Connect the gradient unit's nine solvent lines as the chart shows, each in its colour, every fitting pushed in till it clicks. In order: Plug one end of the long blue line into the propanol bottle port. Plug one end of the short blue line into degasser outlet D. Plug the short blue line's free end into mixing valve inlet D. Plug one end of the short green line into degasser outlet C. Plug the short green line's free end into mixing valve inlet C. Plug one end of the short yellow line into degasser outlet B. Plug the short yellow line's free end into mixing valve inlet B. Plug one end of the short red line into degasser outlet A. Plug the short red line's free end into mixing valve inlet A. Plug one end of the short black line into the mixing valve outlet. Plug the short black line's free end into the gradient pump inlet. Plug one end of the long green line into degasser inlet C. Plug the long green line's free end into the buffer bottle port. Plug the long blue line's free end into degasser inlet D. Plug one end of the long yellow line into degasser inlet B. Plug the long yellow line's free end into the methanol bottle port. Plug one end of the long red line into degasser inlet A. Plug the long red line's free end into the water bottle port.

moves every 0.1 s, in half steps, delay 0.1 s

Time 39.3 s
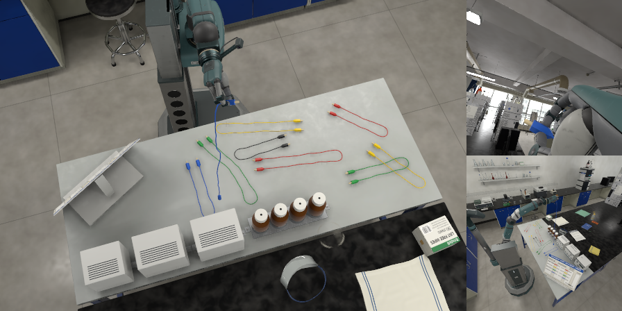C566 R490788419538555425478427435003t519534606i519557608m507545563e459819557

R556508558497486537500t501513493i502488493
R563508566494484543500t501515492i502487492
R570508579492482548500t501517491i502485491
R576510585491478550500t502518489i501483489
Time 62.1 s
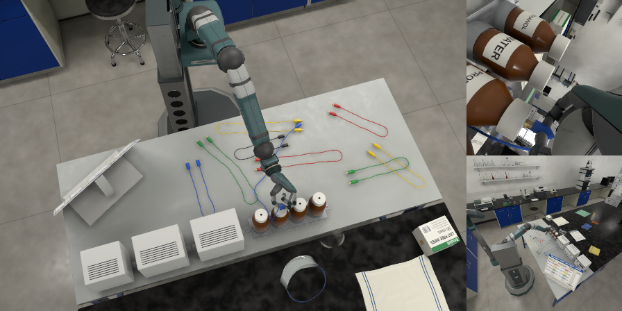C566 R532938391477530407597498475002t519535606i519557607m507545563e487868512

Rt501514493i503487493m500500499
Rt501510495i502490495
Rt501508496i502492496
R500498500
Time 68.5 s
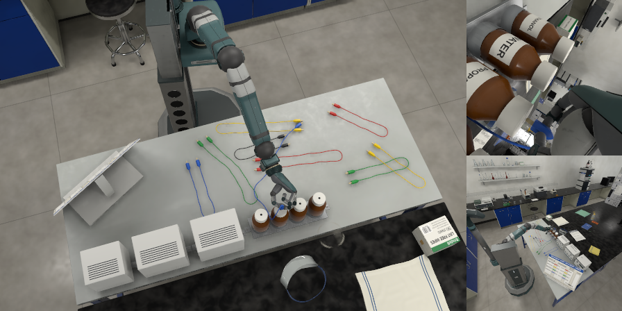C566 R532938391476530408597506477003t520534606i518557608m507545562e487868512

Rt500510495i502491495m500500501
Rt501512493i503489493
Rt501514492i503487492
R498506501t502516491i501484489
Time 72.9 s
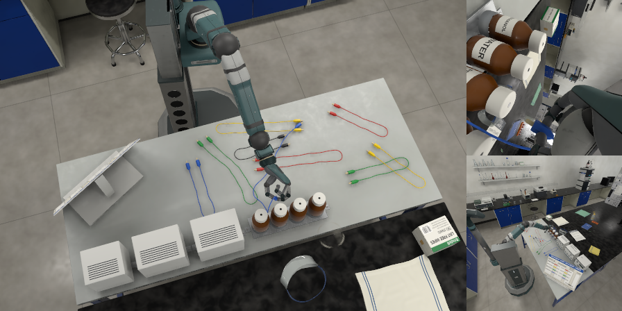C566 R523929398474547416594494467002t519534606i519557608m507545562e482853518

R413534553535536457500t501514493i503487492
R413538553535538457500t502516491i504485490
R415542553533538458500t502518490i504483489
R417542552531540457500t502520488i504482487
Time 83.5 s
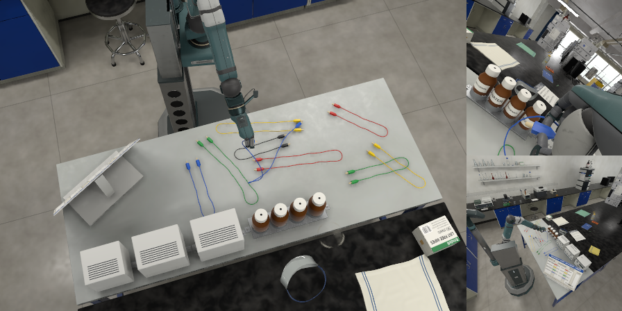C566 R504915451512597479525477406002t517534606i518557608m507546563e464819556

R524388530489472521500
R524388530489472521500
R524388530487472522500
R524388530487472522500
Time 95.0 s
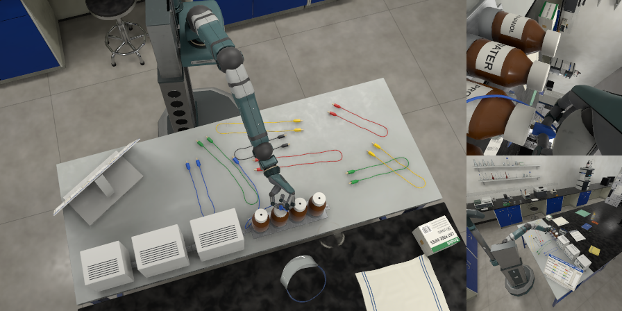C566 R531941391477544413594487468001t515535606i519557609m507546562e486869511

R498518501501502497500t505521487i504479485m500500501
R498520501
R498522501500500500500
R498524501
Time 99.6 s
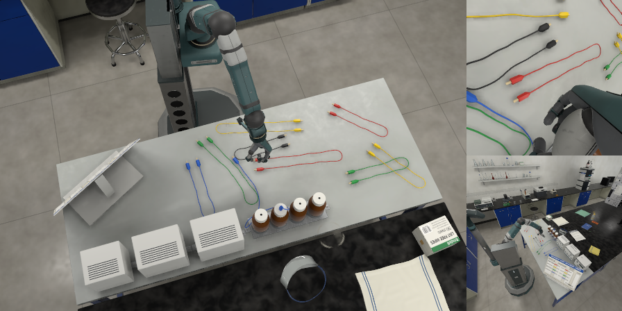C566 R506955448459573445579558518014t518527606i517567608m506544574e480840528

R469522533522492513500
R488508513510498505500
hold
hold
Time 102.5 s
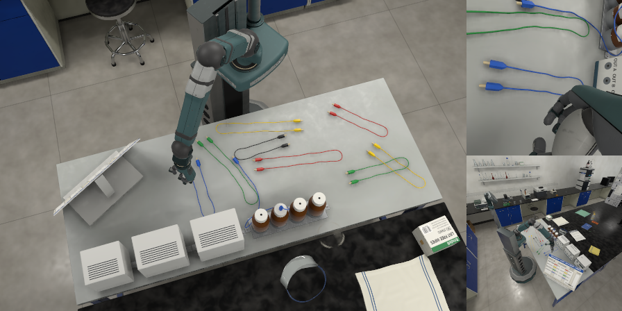C566 R428959434435576505569561462014t518527606i517567608m506544574e471841497

hold
hold
hold
R504502514515492494500 B500500500
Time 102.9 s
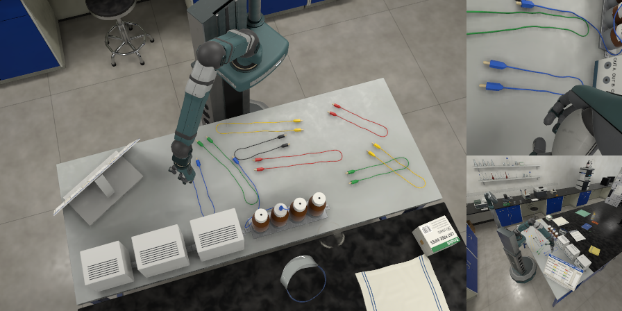C566 R428959434435576505569561461014t518527606i517567608m506544574e471841498

R508506526530484487500
R510510533536482482500
R510512533536482481500
R508512532534480480500
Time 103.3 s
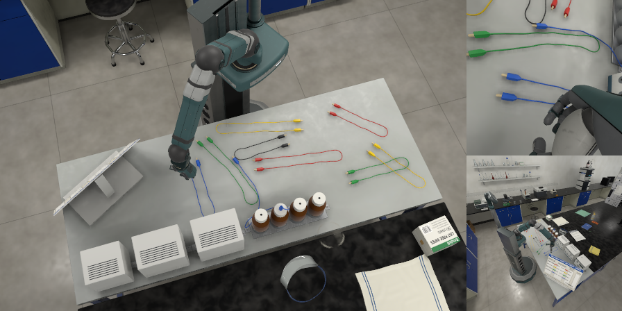C566 R430961441442580515579559484014t518527606i517567608m506544574e469846494

R508514532535480478500
R509516530535482478500
R509518529534484476500
R511520529532484475500
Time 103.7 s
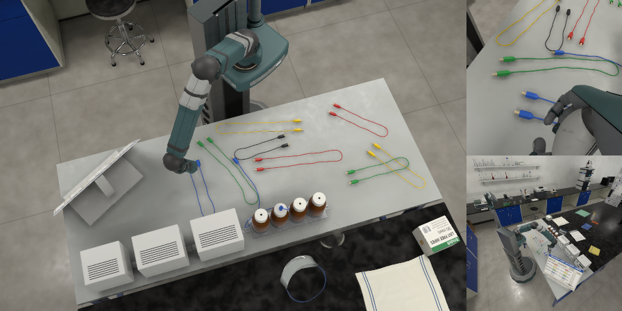C566 R432964447451583526587549506014t518527606i517567608m506544574e466852491

R509522529532484475500
R508526526531484472500
R507530522531484470500
R507532517529484470500
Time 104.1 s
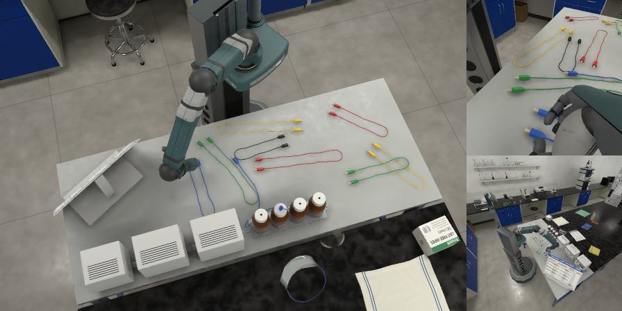C566 R434969454465584542593524528014t518527606i517567608m506544574e461868484

R504536512527486471500
R502542507523490476500
R501544503517494482500
R502530501510496491500
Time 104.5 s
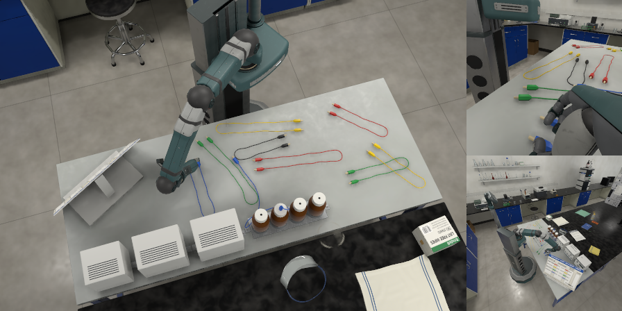C566 R435976456476582552593503537014t518527606i517567608m506544574e459883480

hold
hold
hold
R503508499
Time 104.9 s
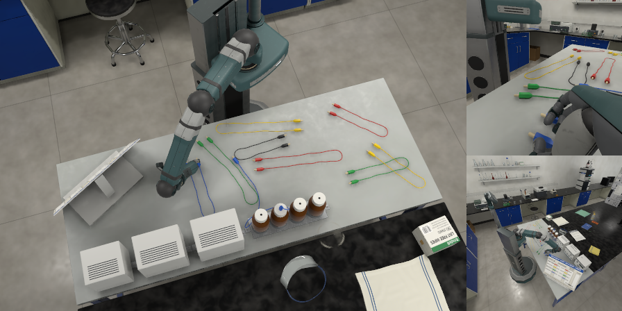C566 R435979456477581554592500538014t518527606i517567608m506544574e458890479

R503518497
R503528499
R502532501
R500528500
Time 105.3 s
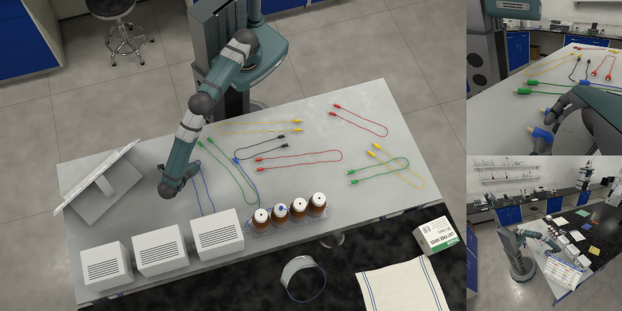C566 R436983456477581554592500539014t518527606i517567608m506544574e459893479

R500520500
R500510500
hold
Rt499500501
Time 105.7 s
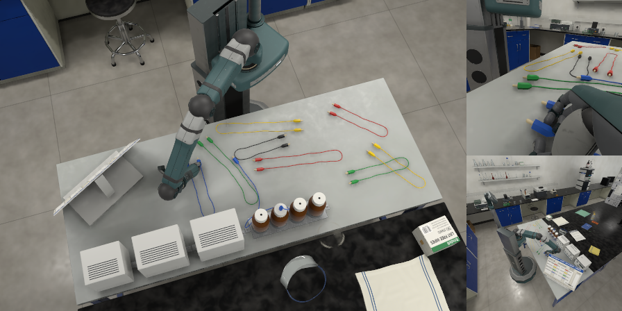C566 R436986456477581554592500539014t518527606i518567607m506544574e458896479

Rt500504501i500496501
hold
Rt499504500i500496500
Rt499503500i500495500
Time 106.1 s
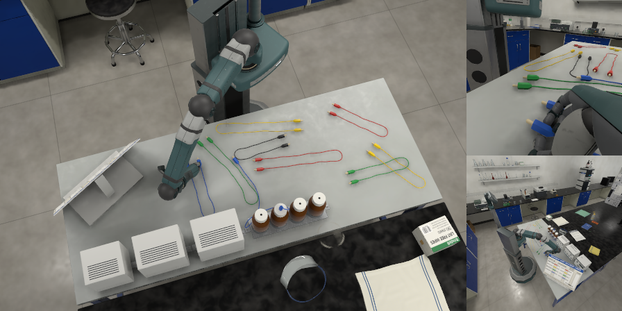C566 R436986456477581554592500539009t518530606i518564607m506544574e458896479

hold
Rt499502500i500496501
Rt499498500i500500501
Rt499501499i500498499m500500499
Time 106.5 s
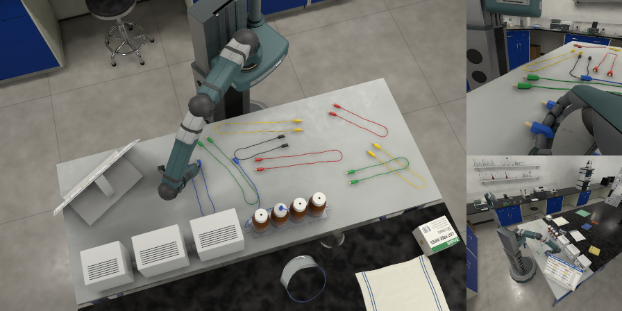C566 R436986456477581554592500539006t518532606i518560607m506544574e458896479

Rt500504498i501496498m500500497
Rt500505498i501495498
Ri501495499m500500497
Rt500505499m500500497
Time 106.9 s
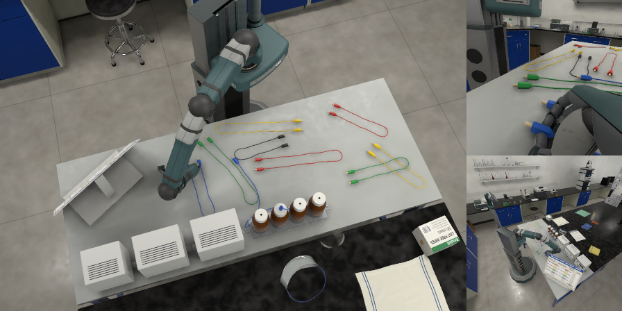C566 R435986456477581554592500539004t519533605i519559606m506544571e458896479

Rm500500497
hold
Ri500495498m500500497
R502504501t500507497i501493497m500500497
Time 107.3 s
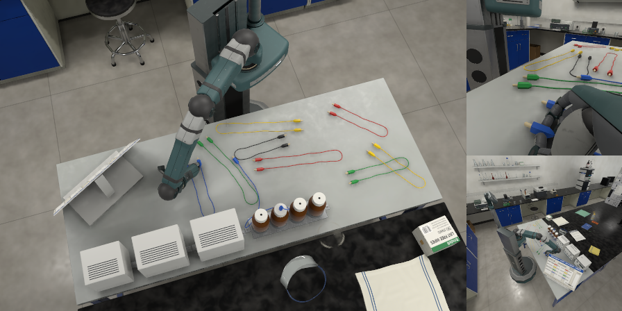C566 R435986456477581554592500539004t519533606i519559607m506544568e458896479

R502496501t500513493i502488494m500500497
R502484501t501520489i503483490m500501498
R500468500t501518489i503485491m500501498
R500460500499502502500t502515492i503487494m500501498
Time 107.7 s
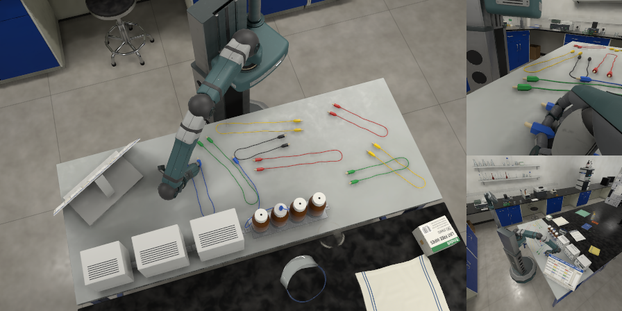C566 R436983456477581554592500539002t518534606i519557606m506545564e459893479

R501462498501512517500t502510495i501491496m500500497
R503468492501526534500t502509496i502492497m500500498
R505470485502536545500
R506472477499540546500t501510495
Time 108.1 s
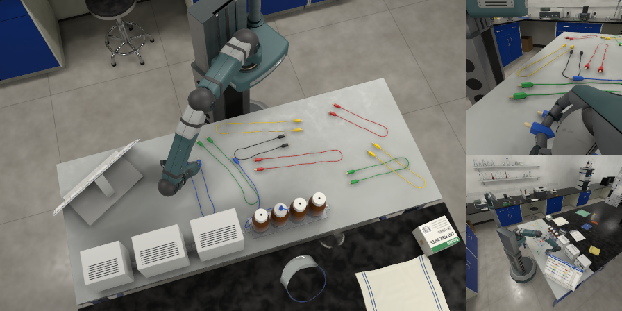C566 R436976455471577558595516527003t518534606i519558607m506545562e459886479

R506478470499542546500t501511494i501491495m500500501
R505484466497544546500t501513493i501489494
R504490463496546543500t502511494i501491496
R503492461494548542500t502510495i501492497
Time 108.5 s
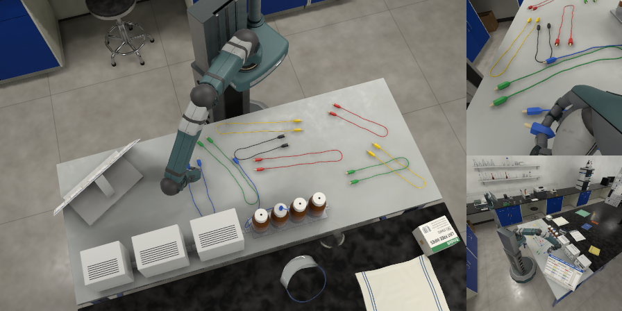C566 R437971448467565568586550494003t517534606i519558607m506545563e463878479

R503496461493550540500
R503498461492552537500t502511494i502491495
R503500461490552535500t502513493i502489494
R503500461488554534500t502515491i502487493
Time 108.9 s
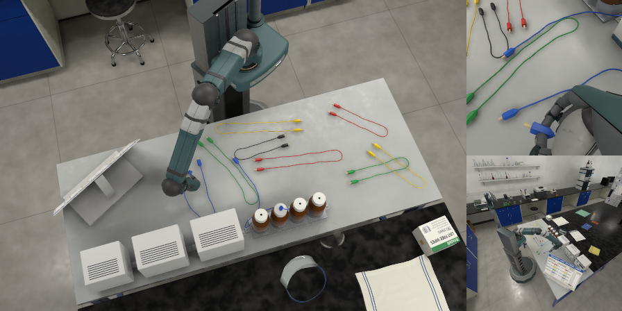C566 R439971441475561575565568466003t518534606i520558607m506545563e464877479

R502500463487554532500t502517490i502486492
R503502465486556529500t503519489i504484491
R503504465485556526500t503521487i503482489
R501502465485556525500
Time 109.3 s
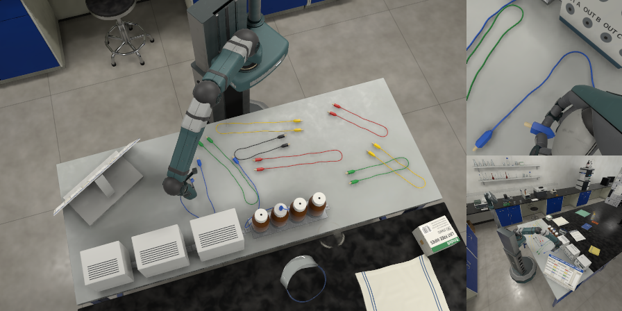C566 R440971432494565576526574438002t518534606i519557607m506545563e465873480

R501502465485558520500
R501502465483558520500
R503502467482560517500
R505502468480560514500
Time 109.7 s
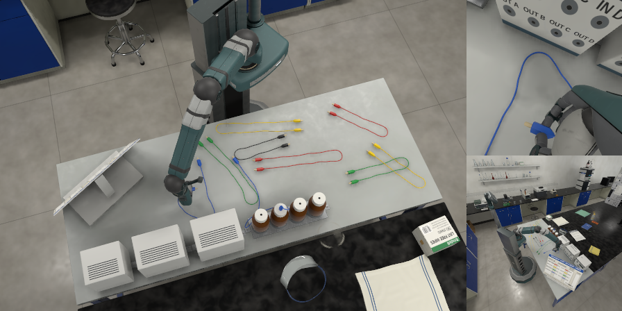C566 R442972424515574566486567427002t518534606i519557607m506545563e466869481

R505504468479560512500
R505504468478558509500
R504504470476558509500
R506504470475560506500
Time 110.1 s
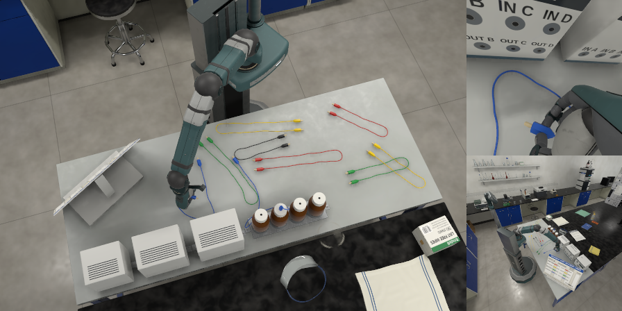C566 R443973417533584543451554431002t518534606i519557607m506545563e468864483

R506504470474560502500
R506504470475558500500
R506504470473558497500
R508506471472558495500
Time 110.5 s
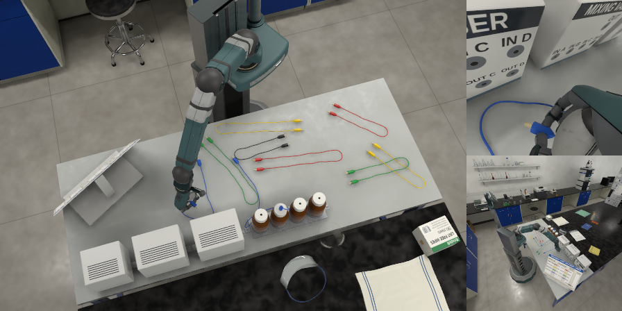C566 R445974410543589515428544447002t518534606i519557607m506545563e469861484

R510506472470554494500
R510504472471552492500
R508502475473546491500t503519488i503484490
R508504477478538490500t503515491i503487493m500500499
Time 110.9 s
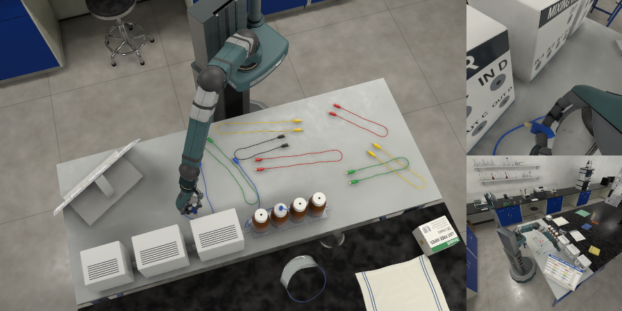C566 R447975402547585475413540472002t518534606i519557607m506545563e471858484

R510502472485524493500t502511494i501491495
R512502466493512496500t502509495i502492496
R506500475497504497500
hold
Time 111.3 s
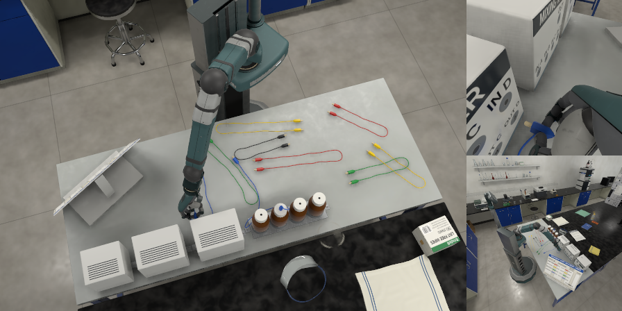C566 R449975395547581464412542479003t519534606i519558607m506545562e473860482

R500500500
hold
R501500498
R500500494497498503500
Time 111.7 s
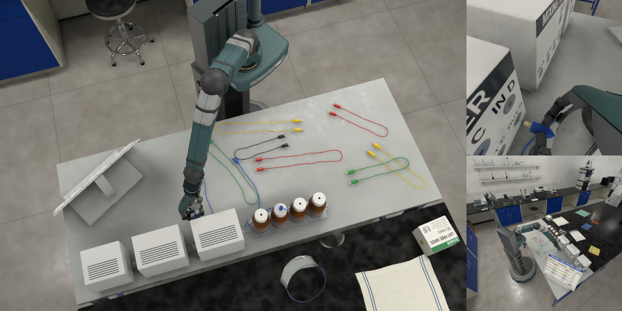C566 R449975395547581464412542479003t519534606i519558607m506545562e473861482

R500500487494496504500
R502502488
R504500489
R503500491
